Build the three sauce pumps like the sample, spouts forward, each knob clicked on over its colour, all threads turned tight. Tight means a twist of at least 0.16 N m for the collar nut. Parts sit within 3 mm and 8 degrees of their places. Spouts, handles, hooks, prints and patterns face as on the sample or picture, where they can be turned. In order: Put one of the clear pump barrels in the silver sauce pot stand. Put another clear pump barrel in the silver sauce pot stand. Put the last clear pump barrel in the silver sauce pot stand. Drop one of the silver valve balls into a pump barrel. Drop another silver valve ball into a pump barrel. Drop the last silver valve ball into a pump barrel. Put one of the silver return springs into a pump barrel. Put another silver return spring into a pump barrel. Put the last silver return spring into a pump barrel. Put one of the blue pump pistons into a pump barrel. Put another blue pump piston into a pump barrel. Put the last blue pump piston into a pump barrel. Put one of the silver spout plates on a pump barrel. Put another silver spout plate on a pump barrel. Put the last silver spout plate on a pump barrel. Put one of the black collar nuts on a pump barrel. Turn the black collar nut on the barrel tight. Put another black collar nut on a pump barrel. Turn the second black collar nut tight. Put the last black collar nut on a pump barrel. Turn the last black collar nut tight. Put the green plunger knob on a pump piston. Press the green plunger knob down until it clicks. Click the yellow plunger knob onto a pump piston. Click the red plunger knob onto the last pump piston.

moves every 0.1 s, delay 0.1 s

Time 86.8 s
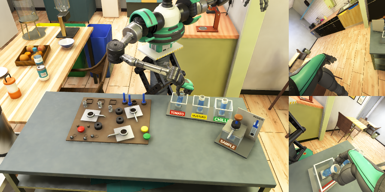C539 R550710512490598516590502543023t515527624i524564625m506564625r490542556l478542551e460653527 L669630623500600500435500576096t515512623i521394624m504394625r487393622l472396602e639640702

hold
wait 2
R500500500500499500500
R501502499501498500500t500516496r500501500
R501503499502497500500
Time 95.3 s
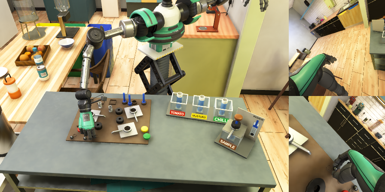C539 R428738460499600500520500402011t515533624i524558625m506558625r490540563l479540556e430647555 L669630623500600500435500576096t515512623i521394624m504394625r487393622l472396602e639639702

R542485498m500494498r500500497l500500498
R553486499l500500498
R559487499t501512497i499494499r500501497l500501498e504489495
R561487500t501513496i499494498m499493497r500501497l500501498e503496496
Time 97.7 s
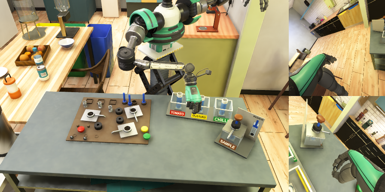C539 R566711480499600500519500402010t515533624i523558625m506558625r490543556l478542551e474661523 L669630623500600500435500576096t515512623i521394624m504394625r487393622l472396602e639639702

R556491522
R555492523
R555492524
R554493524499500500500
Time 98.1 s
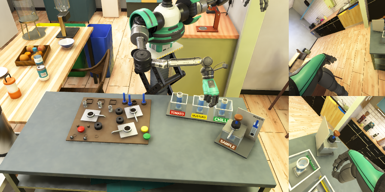C539 R588708489499600500519500402010t515532625i523558625m506557625r490543556l478542551e495663521 L669630623500600500435500576096t515512623i521394624m504394625r487393622l472396602e639639702

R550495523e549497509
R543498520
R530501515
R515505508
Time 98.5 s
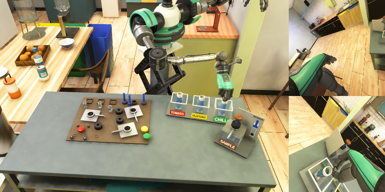C539 R608707498499600499519500402010t515532625i523558625m506557625r490543556l478542551e515662524 L669630623500600500435500576096t515512623i521394624m504394625r487393622l472396602e639639702

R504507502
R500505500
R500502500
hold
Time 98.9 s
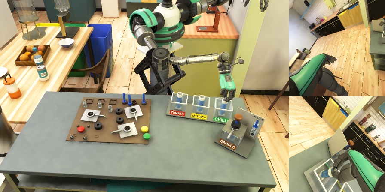C539 R610709499499600499519500402010t515532625i523558625m506557625r490543556l478542551e519663526 L669630623500600500435500576096t515512623i521394624m504394625r487393622l472396602e639639702

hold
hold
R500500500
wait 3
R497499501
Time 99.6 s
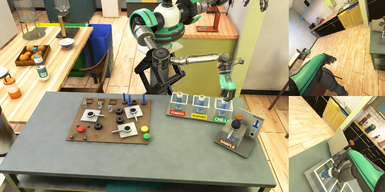C539 R610709499499600499519500402010t515532625i523558625m506557625r490543556l478542551e520664526 L669630623500600500435500576096t515512623i521394624m504394625r487393622l472396602e639639702

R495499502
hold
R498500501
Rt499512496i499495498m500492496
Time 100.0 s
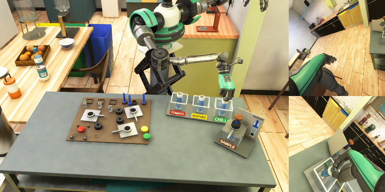C539 R609709500499600499519499402010t515532625i523558625m506557625r490543556l478542551e518664526 L669630623500600500435500576096t515512623i521394624m504394625r487393622l472396602e639639702

hold
Rt499509497i500496499m500494497
R500500500t500503499i500499500m500498499
Rt501500500i500501500m500501500
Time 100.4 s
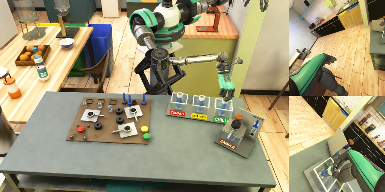C539 R609709500499600499519499402011t515532624i524558625m506557625r490543556l478542551e518664526 L669630623500600500435500576096t515512623i521394624m504394625r487393622l472396602e639639702

Rt501499500i499502500m500501500
R500499500t500499500i500502500m500502500
Rt500498500i500503500m500502500
R499498500t500495500i500506500m500507500r500499501l500499501
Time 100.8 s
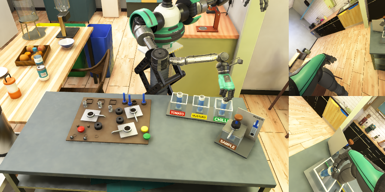C539 R609709500499600499519499402015t515530625i523560625m506560625r490543556l478542551e518664526 L669630623500600500435500576096t515512623i521394624m504394625r487393622l472396602e639639702

R495497498t500491500i500511500m500512500r500499502
R489496495500501500500t500491500i500511500m500512500r500498506l501498505
R475499489500502500500i500508500m500508500r500499504l501499504
R462502484500504500500r500499506
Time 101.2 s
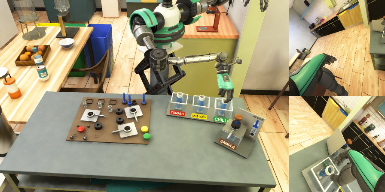C539 R606708499499600499519499402035t515521625i524571625m506572625r490541560l478540554e516664525 L669630623500600500435500576096t515512623i521394624m504394625r487393622l472396602e639639702

R450505479501507500500r500499505l501499504e457499490
R445506478501508500500e454498492
R443507478500509500500r500500502e453498495
R443507479500510500500r500500501l500500501
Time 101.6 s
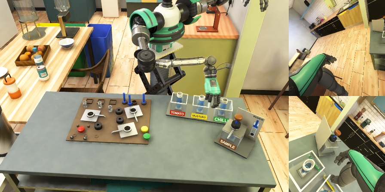C539 R586710490500600500509500400039t515520625i523574625m506574625r490540565l479539558e500664521 L669630623500600500435500576096t515512623i521394624m504394625r487393622l472396602e639639702

R442507479500511501500
R442507479501511501500l500500501
R442508480501510500500
R442507481500510500500
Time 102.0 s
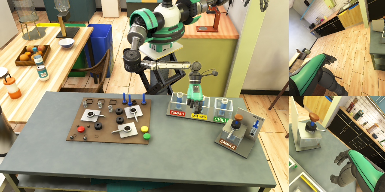C539 R563713481499600500494500400039t515519625i523574625m506574625r490540566l479539559e482663522 L669630623500600500435500576096t515512623i521394624m504394625r487393622l472396602e639639702

R441507482500510500500e459489510
R441507483500511501500
R441507484500511501500
R441507485500510500500
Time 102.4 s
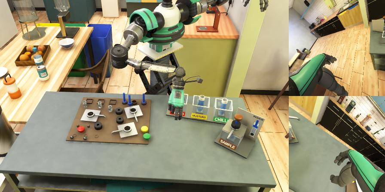C539 R539716474499600500480500402039t515519625i523574625m506574625r490540566l479539560e464660526 L669630623500600500435500576096t515512623i521394624m504394625r487393622l472396602e639639702

R441507485500510500500
R440507485500510500500
R441507486500511500500
R440507487500511500500
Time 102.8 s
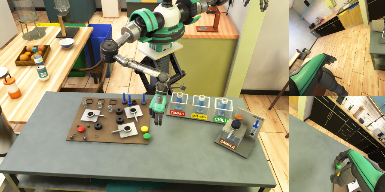C539 R514719468499600500466500406039t515519625i523574625m506574625r490540566l479539560e451655532 L669630623500600500435500576096t515512623i521394624m504394625r487393622l472396602e639639702

R440507489501510501500
R439507489501510501500
R440507490500510500500
R439507490499511500500
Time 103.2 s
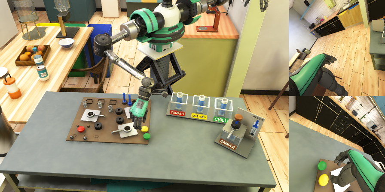C539 R490723463499600501453500412039t515519625i523574625m506574625r490540566l479539560e442649539 L669630623500600500435500576096t515512623i521394624m504394625r487393622l472396602e639639702

R439507491500510500500
R439508492500510500500
R440507493500510500500
R440507494500511501500e493496508
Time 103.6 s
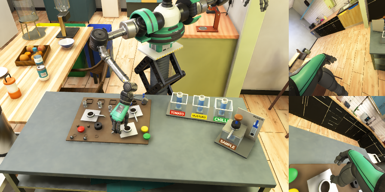C539 R465726459500600501441501420039t515519625i523574625m506574625r490540566l479539560e437644545 L669630623500600500435500576096t515512623i521394624m504394625r487393622l472396602e639639702

R439507495500511501500e494498508
R439507495500510501500
R439508496500509500500
R440507497499508500500
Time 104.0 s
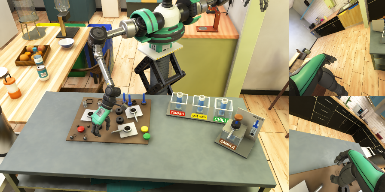C539 R441729457499600501430501429039t515519625i523574625m506574625r490540566l479539560e434643548 L669630623500600500435500576096t515512623i521394624m504394625r487393622l472396602e639640702

R446506498499505501500
R455505498500503501500
R472507499
R487507500
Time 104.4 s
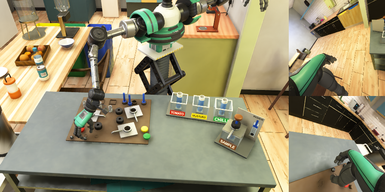C539 R420732456499600501425500434039t515519625i523574625m506574625r490540566l479539560e434643548 L669630623500600499435501576096t515512623i521394624m504394625r487393622l472396602e639640702

R497506500
R499503500
R500502500
hold
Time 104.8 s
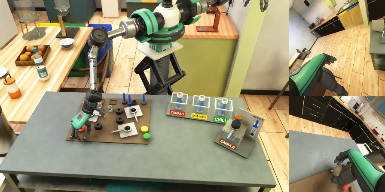C539 R418734456499600501425500434039t515519625i523574625m506574625r490540566l479539560e435644547 L669630623500600500435500576096t515512623i521394624m504394625r487393622l472396602e639640702

hold
hold
R500504501499501499500t500506500i500496500m500495500
R500509501
R500513501t500506500i500496500m500495500
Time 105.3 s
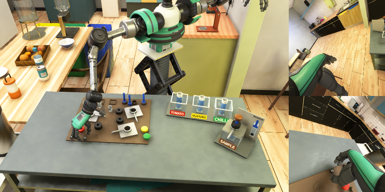C539 R418735456500600501424500435034t515522625i523572625m506571625r490540566l479539560e435644547 L669630623500600500435500576096t515512623i521394624m504394625r487393622l472396602e639640702

R500512501t500505500i500496500m500495500
R500509501t500505500i500496500m500495500
R500506500t500505500i500496500m500495500
Rt500505500i500496500m500495500
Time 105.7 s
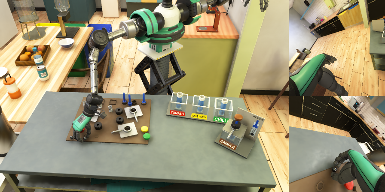C539 R418740457500600501424500435022t515529625i523567625m506565626r490540566l479539560e436646546 L669630623500600500435500576096t515512623i521394624m504394625r487393622l472396602e639640702

Rt500505500i500496500m500495500
Rt500506500i500495500m500494500
Rt500506500i500495500m500494500
Rt500503499i500499500m500494500
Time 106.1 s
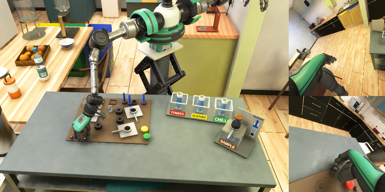C539 R418740457500600500424500435013t515533625i524562626m506559626r490540566l479539560e436646545 L669630624500600500435500576096t515512623i521394624m504394625r487393622l472396602e639640702

Rt500506498i500499499m500499499
Rt500511497i499496499m500497498r500500499l500501499
Rt501512496i499495498m500497497r500500497l501500497
R500499500t501513496i499494498m500495497l501501497
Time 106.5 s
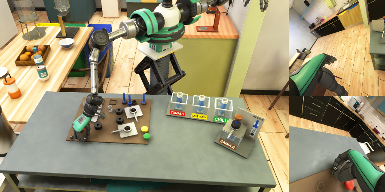C539 R418740457500600500424500435011t515534625i524562626m506557626r490540565l478539559e436646545 L669630623500600500435500576096t515512623i521394624m504394625r487393622l472396602e639640702

R500494500t501510497m500496498r500500497
R501486500r500500497l501501498
R508474501l500500498
R517466502r500500497l500500498
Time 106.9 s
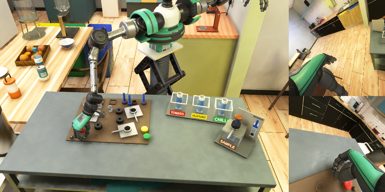C539 R418737457500600500424500435010t515535625i524562625m506557625r490540562l479540556e435645546 L669630623500600500435500576096t515512623i521394624m504394625r487393622l472396602e639640702

R532463503500499500500
R544466504t501511497m500495498r500501497l500501498
R554473505500499499500t501512496i499493498l500501498
R557480506500499499500t501514496i499492498m499494498r500501498l500501498
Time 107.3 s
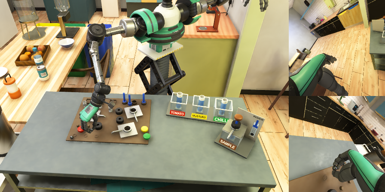C539 R432722458500600500425500434010t515535625i524562625m507557625r490541559l478540553e432640551 L669630624500600500435500576096t515512623i521394624m504394625r487393622l472396602e639640702

R559487508r500501498l500501498
R560490509501499500500m499494497
R560492510501498500500r500501499
R560493511
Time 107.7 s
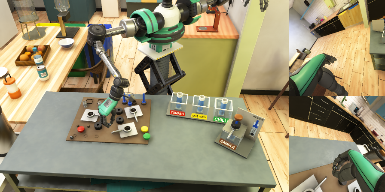C539 R456717461500600500426500433008t515536625i525562626m505556625r490542556l478542551e433640549 L669630623500600500435500576096t515512623i521394624m504394625r487393622l472396602e639640702

R560494512
R560494513500499500500t501510496m501498499r499501499
R559494514t502512496i498491497m501497499
R559494515t501508497i498492497m500499499
